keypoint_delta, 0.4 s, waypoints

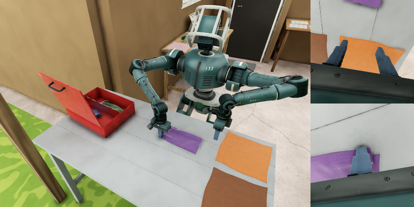R 15 819 758, 0 100 0, -84 0 54, 0. L 315 710 665, -1 100 0, 54 0 84, 60. Base. Camera 833, -1 60 80, 100 2 0

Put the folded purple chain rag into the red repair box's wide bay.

R508469501516499491486499511 L500500500 B500500500
